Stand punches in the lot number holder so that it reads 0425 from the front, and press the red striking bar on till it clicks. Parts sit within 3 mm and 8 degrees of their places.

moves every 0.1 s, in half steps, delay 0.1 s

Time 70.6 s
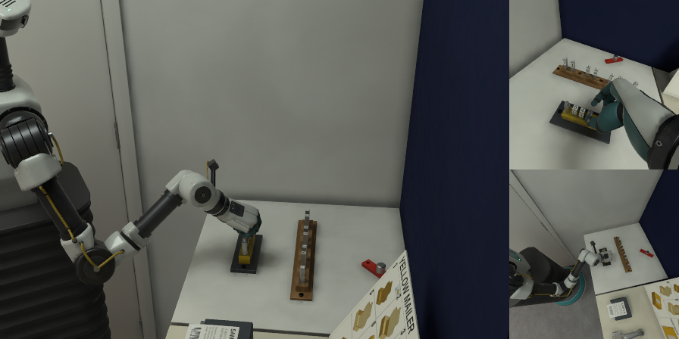C529 R496742615507591541599499485015t515526624i515568625m507544566r490542559l478541554e402739575

R563468514508500500500m500498505r500497504l501498505
R587484517512500498500m500499504r500498503
R603496521516500497500r500499503
R607498522516500497500l501500502
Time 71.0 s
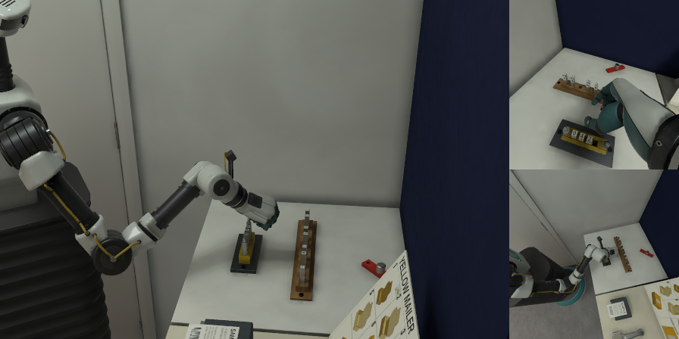C529 R509738617507588546599501485015t515526624i515569626m507542571r490539563l478539558e411734578

R608498524515500495500m499501502r500501502
R599500522515500495500
R579514518511502496500
R556528512510502497500m500501501
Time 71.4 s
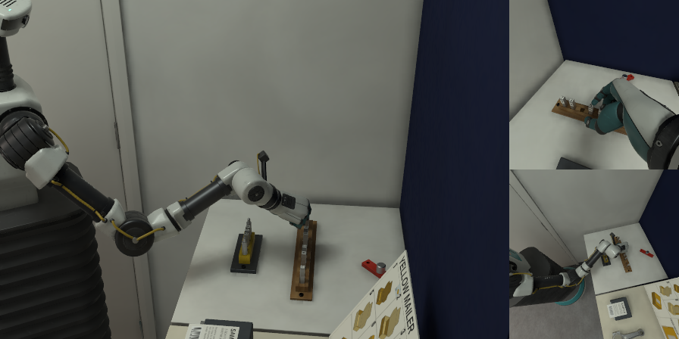C529 R532739622508582556599501485015t515525624i515569626m506543573r490540565l479539560e427723586

R528536508r500500501
R509530503
R499518502m500500501
R496504501
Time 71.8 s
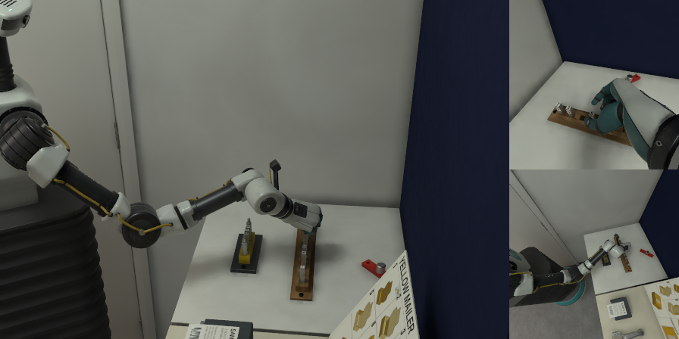C529 R536746623508581558599501485016t515525624i515569626m506544574r490540566l479539560e428721588

hold
hold
hold
R498508499t500505500i500494500
R497518497499500498500
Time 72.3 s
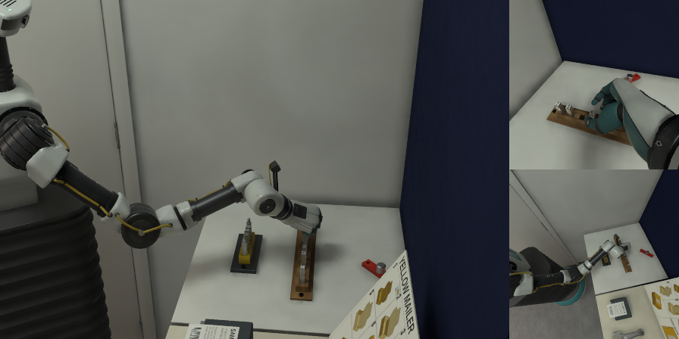C529 R536746624509581558599500485015t515526624i515569626m506543574r490540566l479539560e428721588

R497520497t500505500i501494500
R498512499t500504500i501494500
R496506501t500504500i501494500
R496500501t500504500i500494500
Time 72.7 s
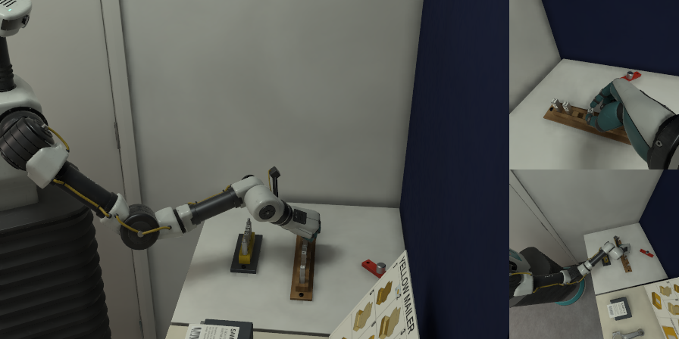C529 R536750623509581558599500485004t515532624i516560626m506543574r490540566l479539560e427722587

Rt500504500i501494500
Rt500501499i500497499
Rt500505498i501494497m500500499r500501499l500500499
Rt500509497i501491496m500500497r500500497l500500497
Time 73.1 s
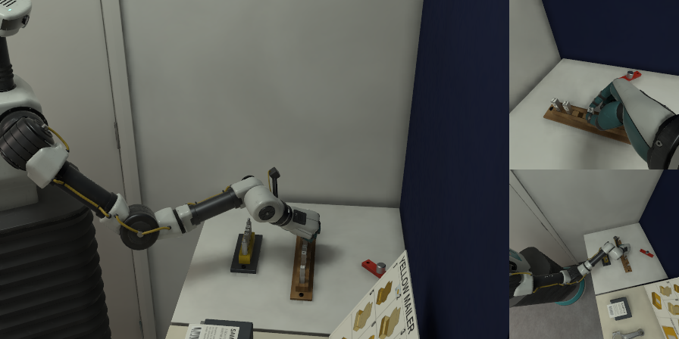C529 R536750623509581558599500485002t515533624i516557626m506544574r490540566l479539560e427722587

R498486501t501509497i501492497l501500497
R496470501m500500497r500500497
R496444501m500500497r500500497l501501497
R494424500t501508498m500500497r500500497
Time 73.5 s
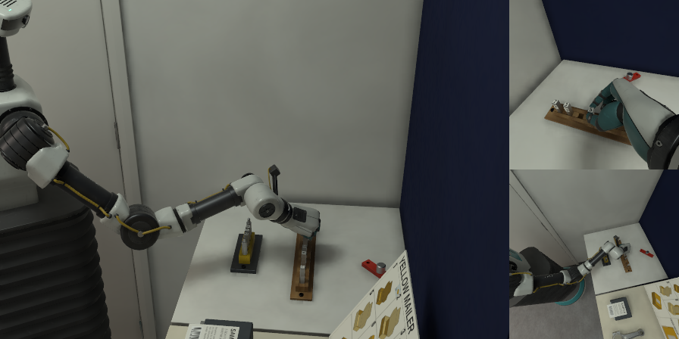C529 R536747623509581558599500485001t515534624i516556625m506544571r490540563l479539557e427722587

R484410496m500500497r500500497l500500498
R468410491m500500497r500500497l500500498
R442430482
R420454472m500500497r500501498l500501498
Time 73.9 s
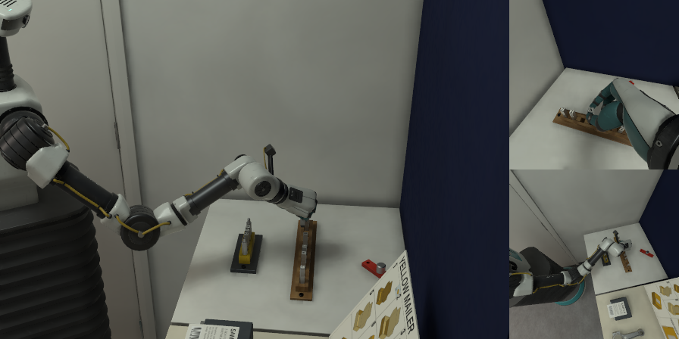C529 R532731622510581558599499485001t515534624i516556625m506544567r490540559l479540554e428721585

R404480467
R399492464m500500497r500501499l500501498
R397500464
R400504468m500501498r499501499l500501499
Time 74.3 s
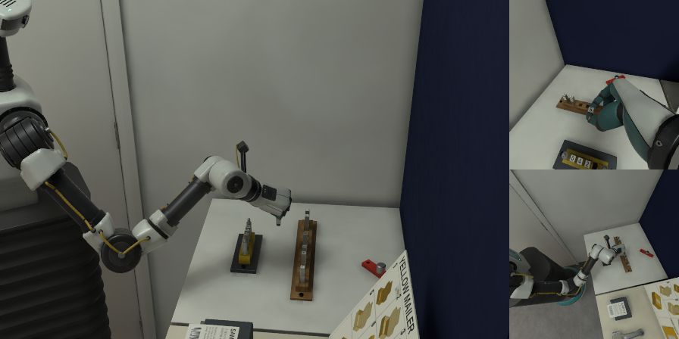C529 R511727614510581558599499484001t515534624i516556625m506544564r491541557l478541551e415729566

R413516474
R428532484
R448546495r500502499
R465552500
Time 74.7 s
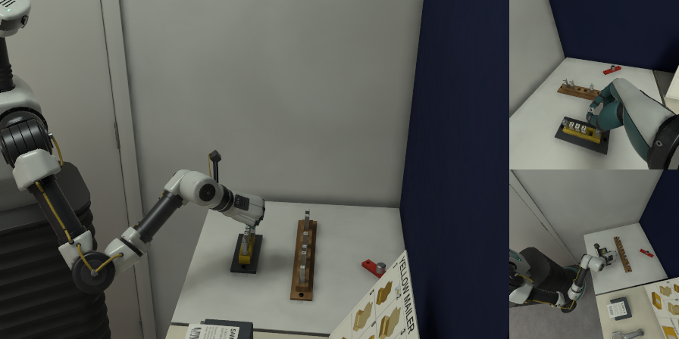C529 R498732609510581558599499485002t515534624i516556625m506545563r490542557l478542551e406730553

R478544503
R486530502
R492514502
hold
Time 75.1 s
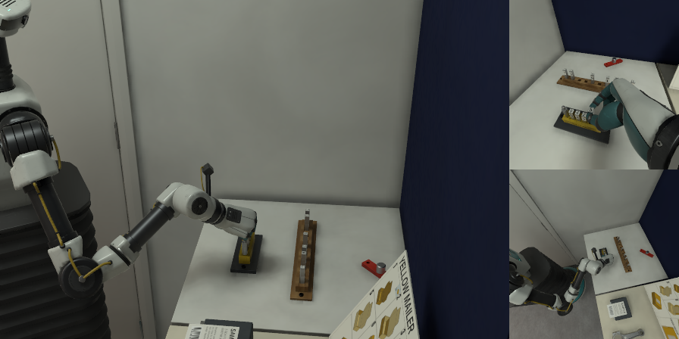C529 R494740610509581558599499485002t515534624i516556625m506545563r490543556l478542551e398733551

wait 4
R499498502
hold
hold
hold
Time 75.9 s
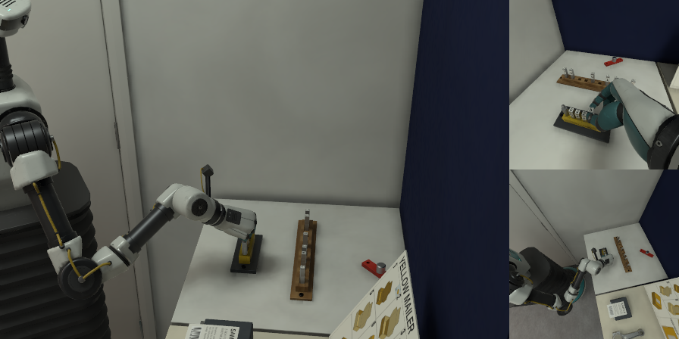C529 R494741610509581558599500485002t515534624i516556625m506545563r490543556l478542551e397734552

R501498502
R502502501498500501500
R501506502
R499508502t502509498i501493498
R499510502
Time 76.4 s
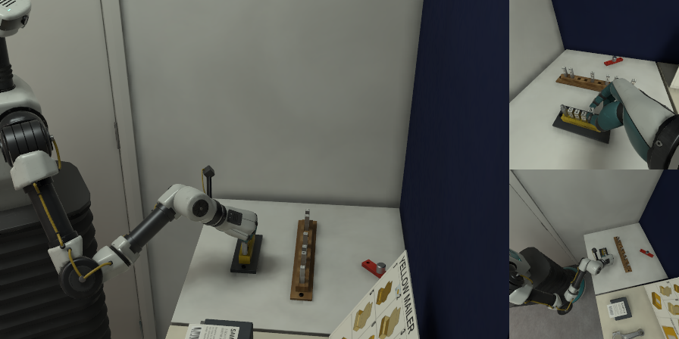C529 R494742610509581557599500485002t515534624i516557625m506545563r490543556l478542551e397734553

R499508502
R499508502
R498508501
R498508501
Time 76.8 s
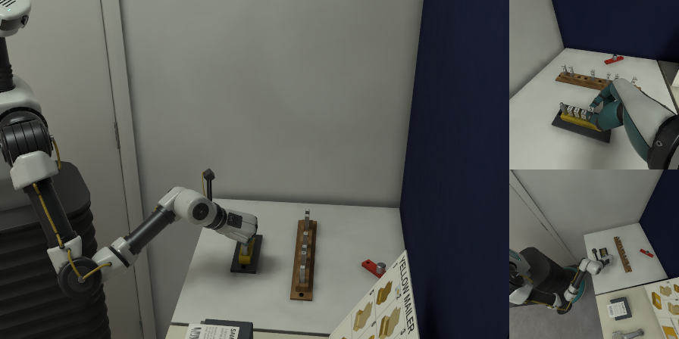C529 R494744610509581557599500485001t515535624i516557626m506545563r490543556l478542551e396735554

R498508501
R499508502
R499508502
R499508502
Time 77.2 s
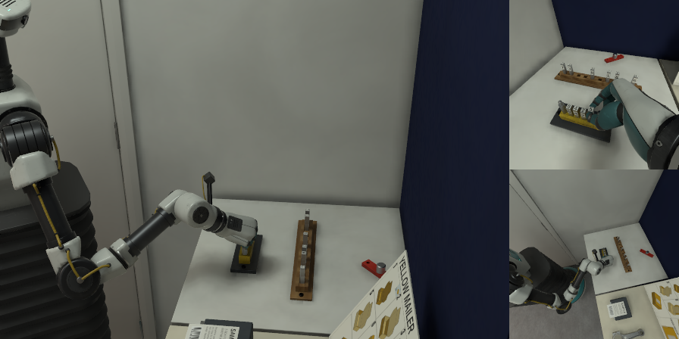C529 R494747610509581557599500485001t515535624i516557626m506545563r490543556l478542551e396736554

R498510501
R498510501
R498508501
R499504502
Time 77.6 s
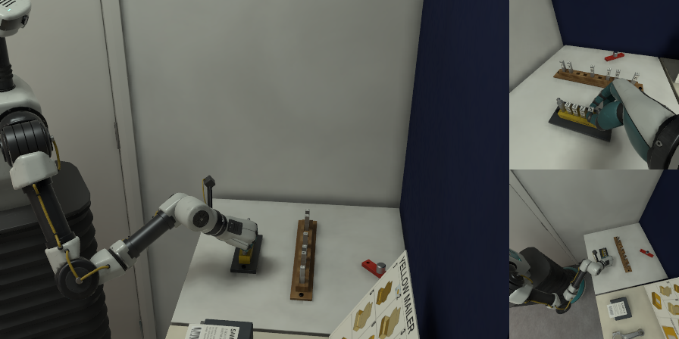C529 R494749610509581557599500485001t516535624i516557626m506545563r490543556l478542551e395736555

hold
hold
R498496501
hold
hold
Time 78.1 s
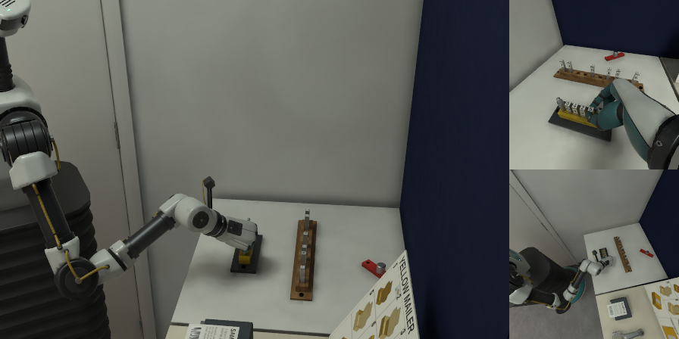C529 R494749610509581557599500485001t516535624i516557626m506545563r490543556l478542551e394736555

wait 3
Rt500504499i501495499
R499494502t500501500i500499500
Rt500498500i500502500
R499490502t500496500i499504500
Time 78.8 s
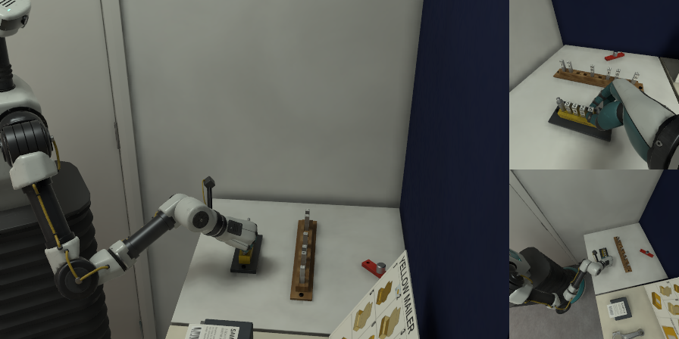C529 R494749610509581557599500485002t516534624i516558626m506545563r490543556l478542551e394736555

R499476502t500491499i499510499m500500502r500499502l500499501
R500460500t500484500i499517499m500498504r500497503l501498503
R508448491502506499500t500488500i500514500m500497506r500498506l501498505
R519446482502514499500i500508500m500500505r500500504l500499503
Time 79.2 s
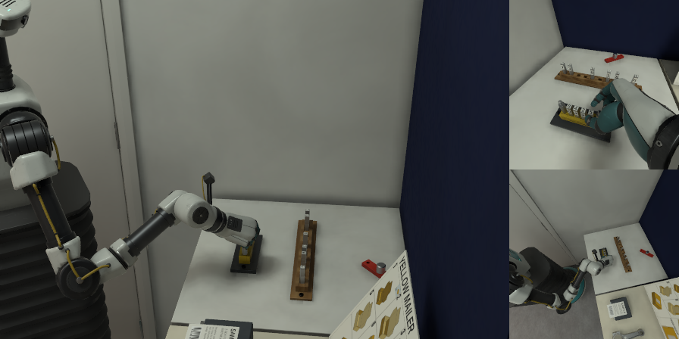C529 R494745610509581557599500485016t515525624i515568625m507544565r490542558l478541552e396735554

R536460466503524497500m500500506r500500503
R551478455503532497500m500501505r500500502l500500502
R557492447505536496500r500500502
R557494447505536494500m500500502r500500502
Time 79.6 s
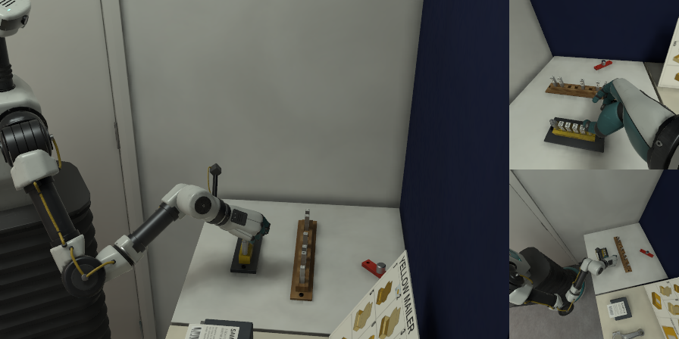C529 R503738602520580557595499467027t515518624i515576625m506543573r490541563l478539556e402731551

R557496447503538495500r500500502l500500502
R558496449503538495500r500500502
R556494450505538494500
R556496450505538494500r500499501l501500501
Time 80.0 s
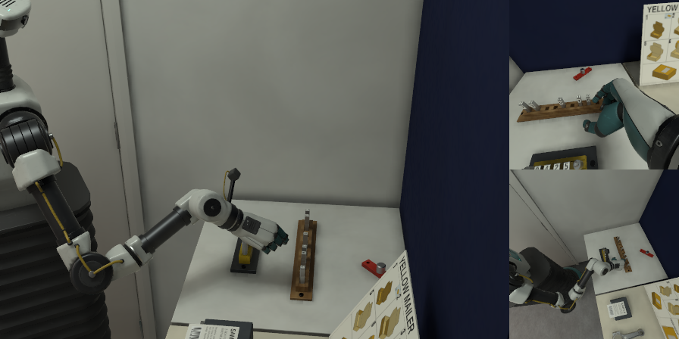C529 R515737591537577552583498445027t515518624i515576625m506543574r490541565l478539559e406731555

R558496449505538496500
R558496449505538496500
R558494449503538495500
R558494449503538495500
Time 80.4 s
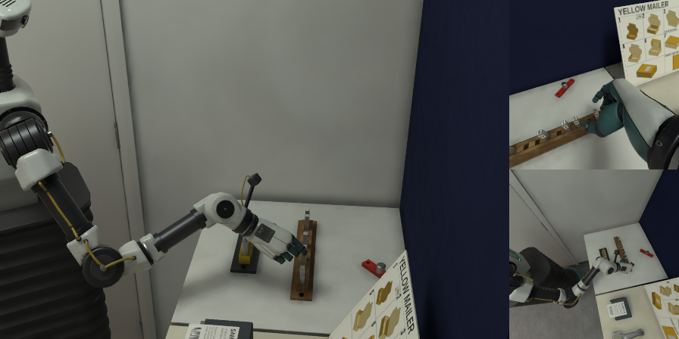C529 R528737580551574544566498425027t515518624i515576625m506543574r490540566l479539559e413729561

R558494449505538494500
R558494449505538494500
R556494450503538495500
R554494452503536497500
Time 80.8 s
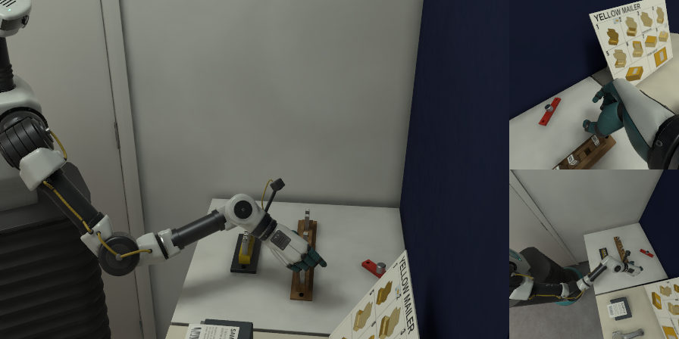C529 R541736569563571531545499411027t515518624i515576625m506543574r490540566l479539559e423724569

R541494462503528497500
R527494477501520498500
R510496491
hold
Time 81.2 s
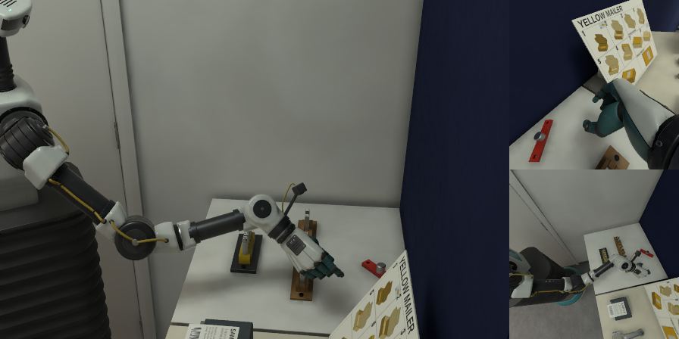C529 R549736562569570521529500404027t515518624i515576625m506543574r490540566l479539559e429719574

hold
hold
R498496501
B503498503
B511492512
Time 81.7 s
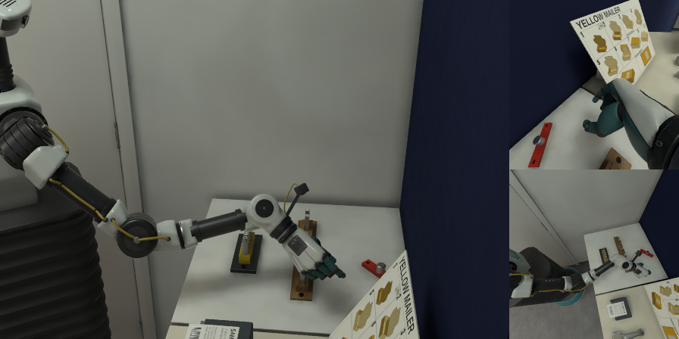C529 R549736562569570520528500404027t515518624i515576625m506543574r490540566l479539559e430719574

B522485525
B532479535
B538476541
B537476540
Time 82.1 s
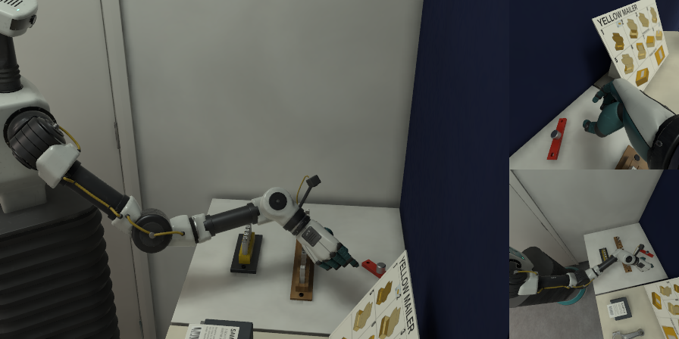C529 R565736576567569526536500407027t515518624i515576625m506543574r490540566l479539559e448718581

B532479535
B522485524
B510493511
hold
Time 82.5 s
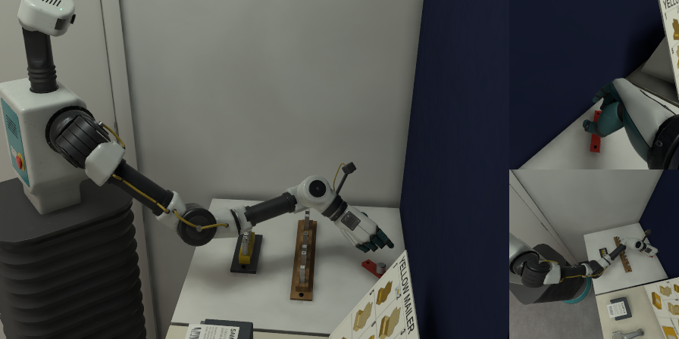C529 R584737594564570531544500410027t515518624i515576625m506543574r490540566l479539559e462719586

hold
hold
hold
hold
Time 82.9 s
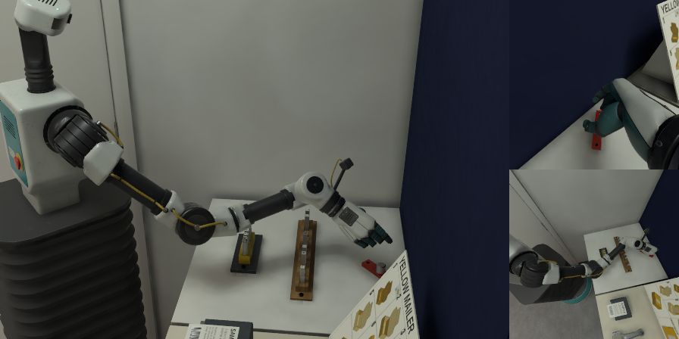C529 R581735594565569531544500410027t515518624i515576625m506543574r490540566l479539559e462719586

hold
hold
hold
hold
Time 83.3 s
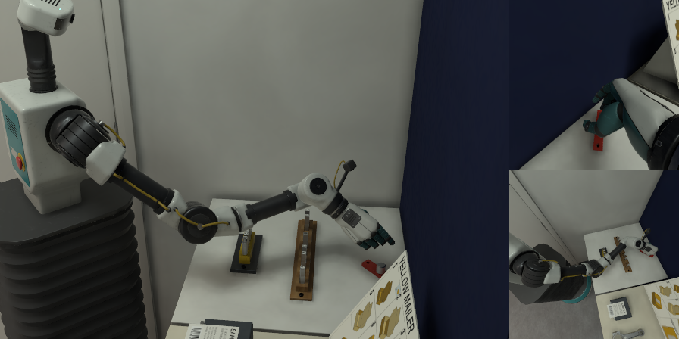C529 R583736594564570531544500410027t515518624i515576625m506543574r490540566l479539559e462719586

hold
R498506501
R498516499
R496538499
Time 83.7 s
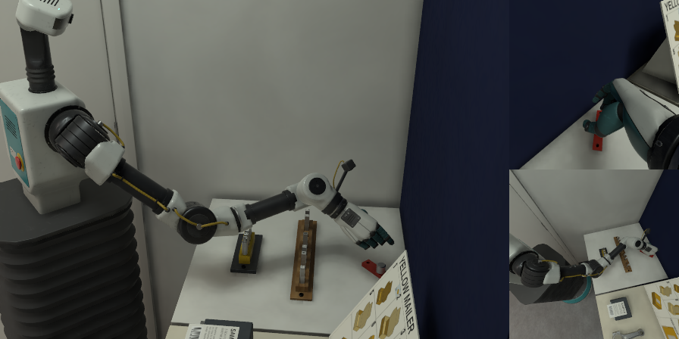C529 R583737594564570531544500410027t515518624i515576625m506543574r490540566l479539559e462719587

R495552497
R495564497
R498562499
R496548501
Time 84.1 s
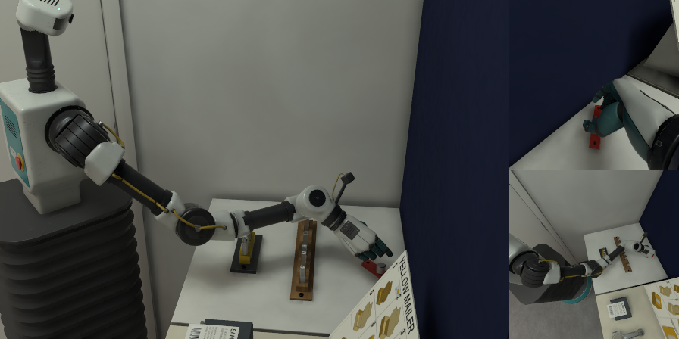C529 R583748593564570531544500410027t515518624i515576625m506543574r490540566l479539559e461721588

R496530501
hold
hold
hold
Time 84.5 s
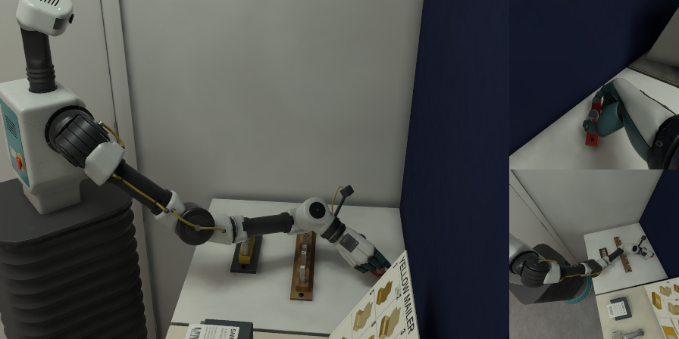C529 R583755593564570531544500410027t515518624i515576625m506543574r490540566l479539559e461721589

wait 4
R498494499
hold
hold
hold
R494512500t500505500i500495500
R493526498499502498500
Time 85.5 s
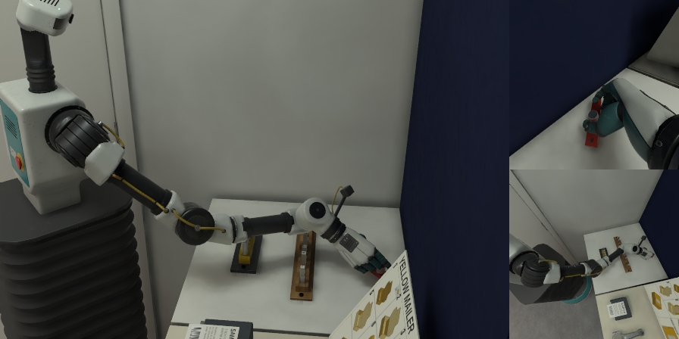C529 R583754593565570531544500410026t515518624i515576625m506543574r490540566l479539559e461721588

R493532498i500495500
R496520501t500504500i500495500
R496508501i500495500
R496500501t500504500i500495500
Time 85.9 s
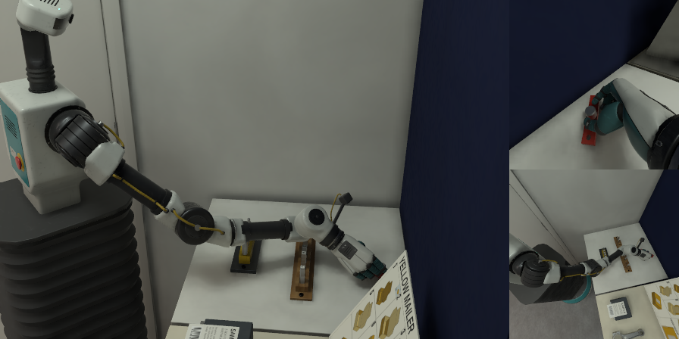C529 R582760593565569531543499410019t516523624i515570625m507543574r490540566l479539559e460721589

Rt499504500i500495500
Rt499504500i500495500
Rt499504500i500495500
Rt500501500i500499500
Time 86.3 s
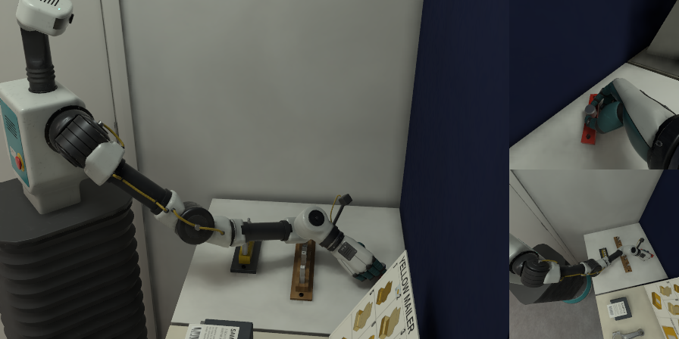C529 R582761593565569531543499410011t515527625i515564626m507543574r490540566l479539559e460721590

R498488501t501507498i501493498m500500499r500500499
R498478501t501513496i502487495m500500497r500500497l500500497
R498456501t502517495i503483494
R496434501m500500497r500500497
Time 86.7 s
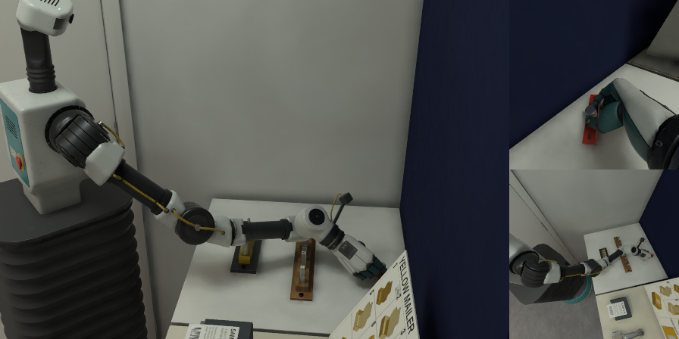C529 R582758593565570531543500410009t514529624i515562625m507543572r490540564l479539557e460721589

R496410499t503517495m500500497r500500497l501501498
R494400500500498500500m500500497r500500497l501501498
R486402502500490500500m500500497r500500497l501501498
R475420506500482500500m500500497r500500497l500500498
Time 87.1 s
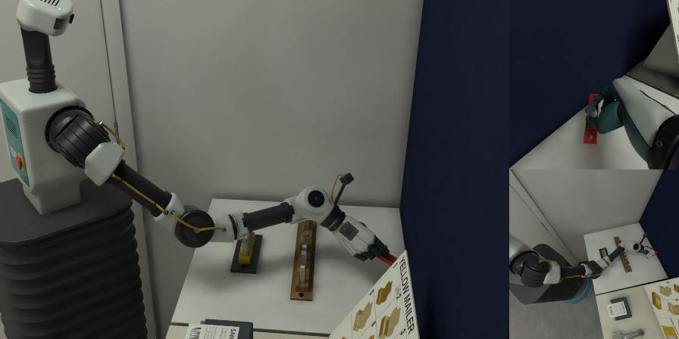C529 R582743593565569531544500410009t514529624i516562625m507544569r490540561l479540555e460721586

R462444507500472500500
R455464510500464500500t504517495m500500497r500501498l500500498
R449482509500460500500
R449490511500460500500
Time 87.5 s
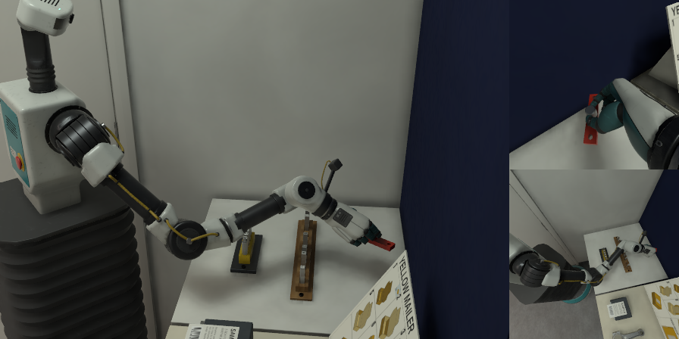C529 R574734595557570543561500421009t514529624i516562625m507544565r490540558l479540552e457723575

R451494511500460500500m500501498r499501499l500501499
R452494513500458500500
R451494511502460499500
R452494513502460499500r500501499
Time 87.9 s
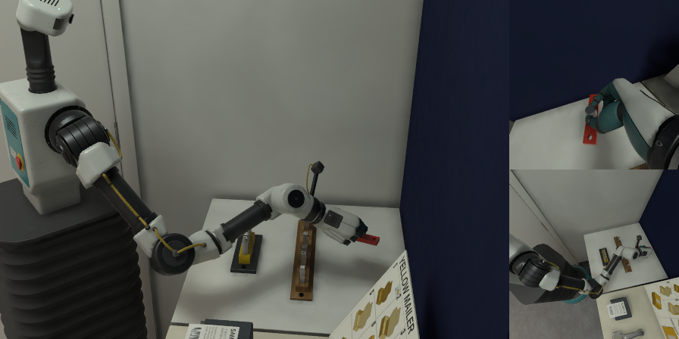C529 R563733598541570559582499443009t515529624i516562625m507545563r490541557l478541551e450721554

R451494511500460500500
R452494513500460500500
R452494513500460500500
R452494513500460500500
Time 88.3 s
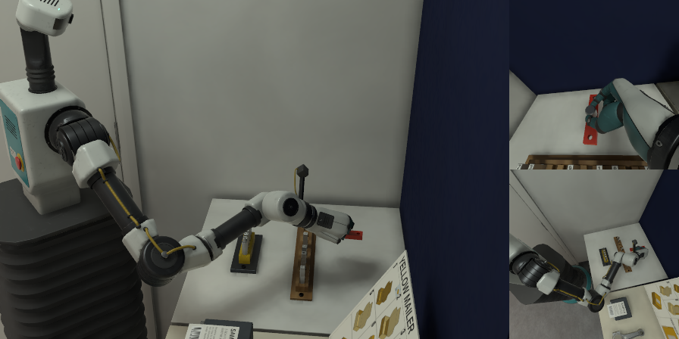C529 R553733601524570567594499467009t515529624i516562625m507545563r490542556l478541551e446713539

R454494512502460499500
R454494512502460501500
R454494512501460502500
R454494512500460500500
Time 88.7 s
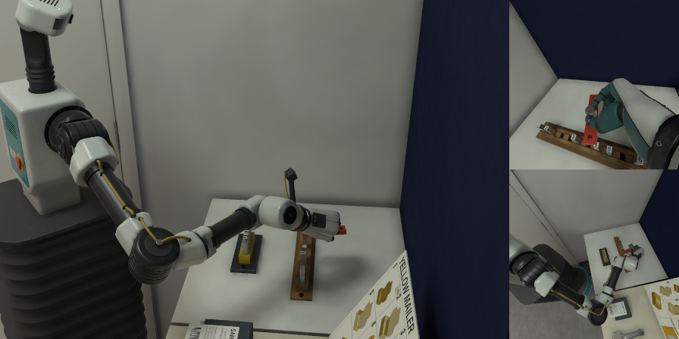C529 R544733603507569572600500491009t515529624i516562625m507545563r490542556l478541551e446702530

R454494512500460500500
R455494512500462500500
R456494513500462500500
R456494513500462500500t505517495r500501499
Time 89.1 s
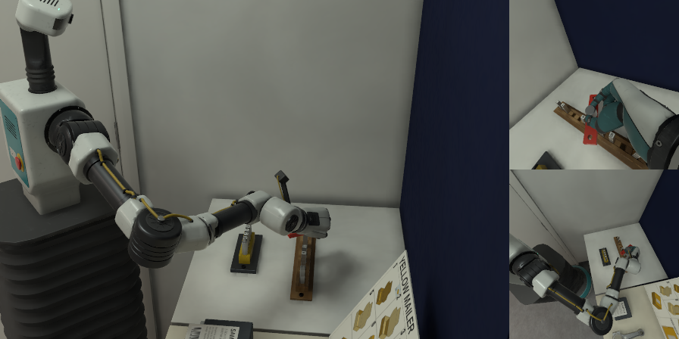C529 R533734606485570570598500521009t515529624i516562625m507545563r490542556l478541551e450684524

R455492516500460500500
R455492516500460500500
R453494517500460500500
R455494516500460500500
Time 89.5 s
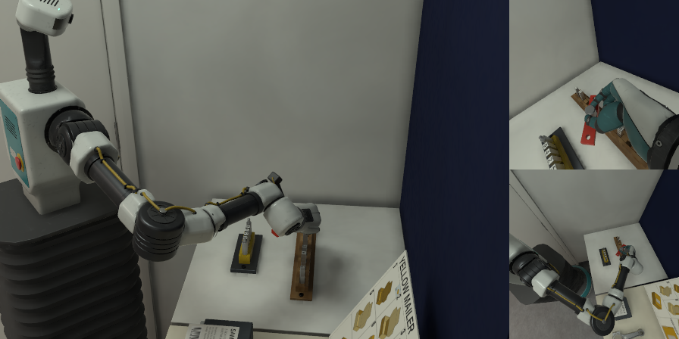C529 R524733609467570563588500547009t517529624i516562625m507545563r490543556l478541551e451684525

R453494517500460500500
R453494518500460500500
R451494519500460500500
R453496518500460500500t501517495
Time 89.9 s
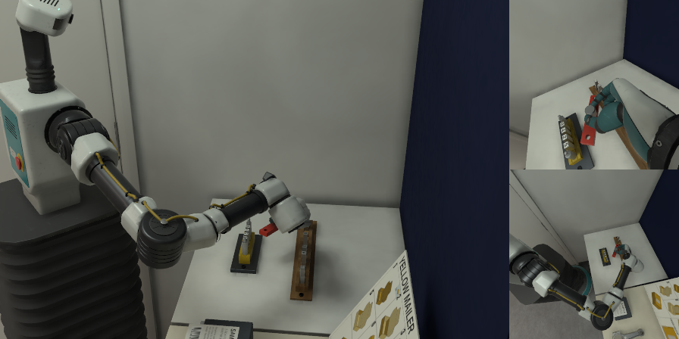C529 R515733612452570553574500567009t517529624i516562625m507545563r490543556l478541551e451690528

R453496517500460500500
R451496519500460500500
R451494519500462500500
R451496519500462500500
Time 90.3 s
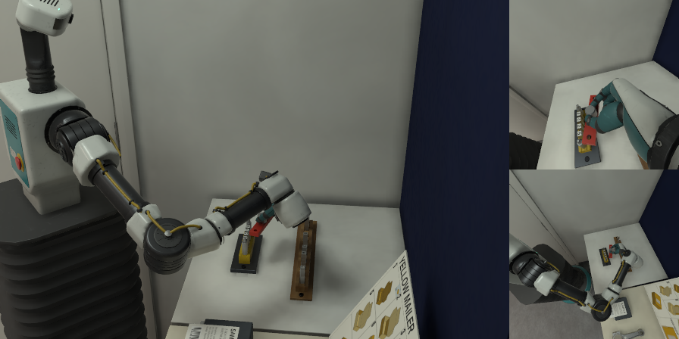C529 R504733615439570537551500586009t516529624i516562625m507545563r490543556l478541551e453701535

R453498518500464500500
R457502517498466501500
R472506511498478501500
R485510505500488500500
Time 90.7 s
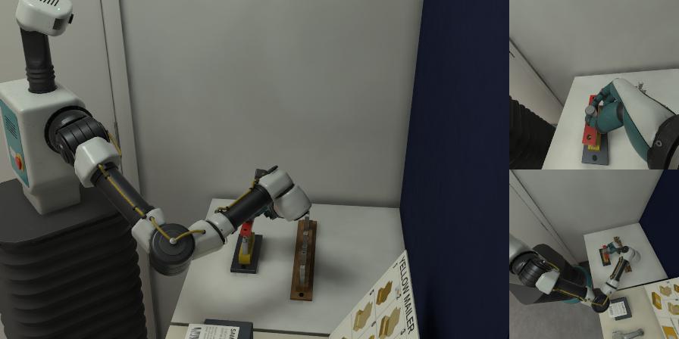C529 R496734617432570522531500595009t515529624i516562625m507545563r490543556l478541551e454708543

R494506502
hold
R498496501
hold
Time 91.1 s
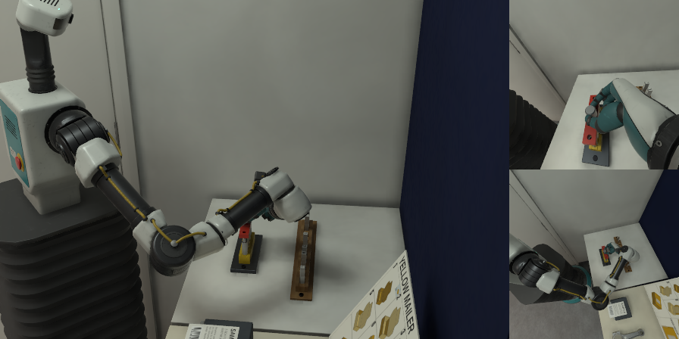C529 R495736617432570521529500596009t515529624i516562625m507545563r490543556l478541551e454709544

hold
hold
hold
R498496501
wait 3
R499496502501502502500
R501496502502504506500
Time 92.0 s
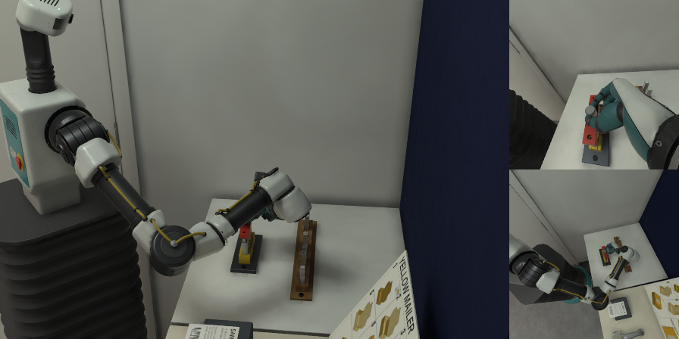C529 R496736617432570521529500596009t515529624i516562625m507545563r490543556l478541551e454709544

R501498502504506507500
R500502500
R498504501
R498506501
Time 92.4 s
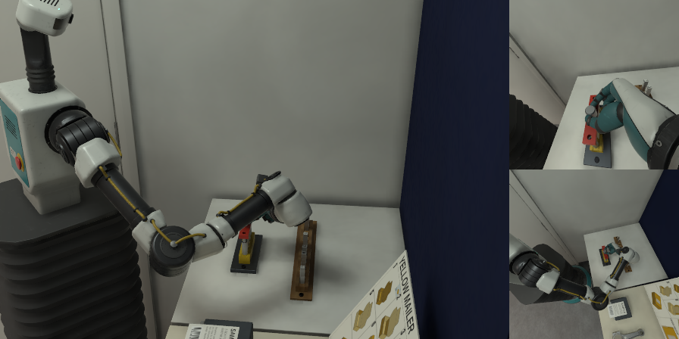C529 R496737618430567524532499595009t515529624i516562625m507545563r490543556l478541551e454709544

R496506501
R498506501
R498504501
R498504501
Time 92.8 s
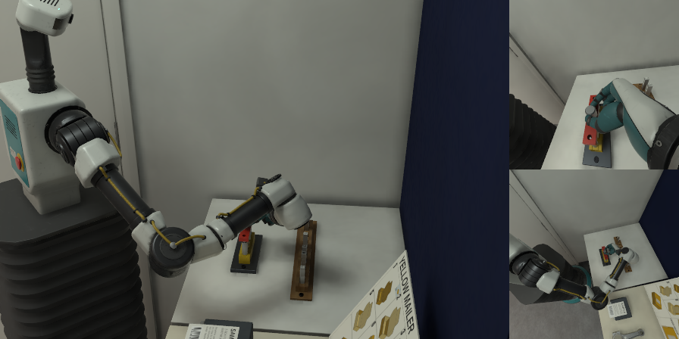C529 R496739618430567524532499595009t515529624i516562625m507545563r490543556l478541551e453711544

R496506501
R498506501
R498506501
R496508501
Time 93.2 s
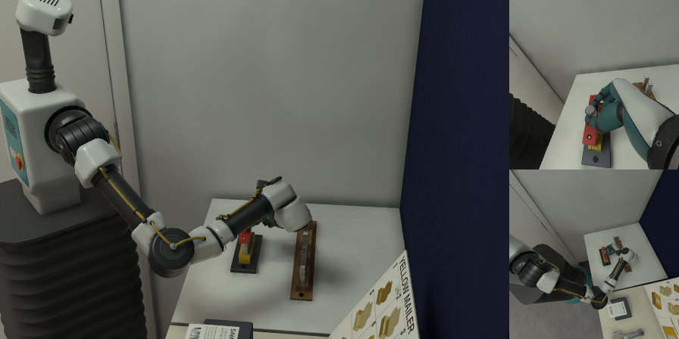C529 R496740618430567524532499595009t516529624i516562625m507545563r490543556l478541551e453711545

R496510501
R498494501
hold
hold
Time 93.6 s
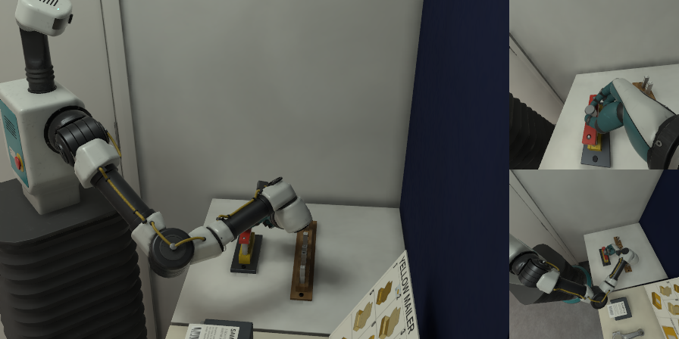C529 R496741617430567524532499595009t516529624i516562625m507545563r490543556l478541551e453712545

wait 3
R497494503
R497492503
R496490501
R496490501
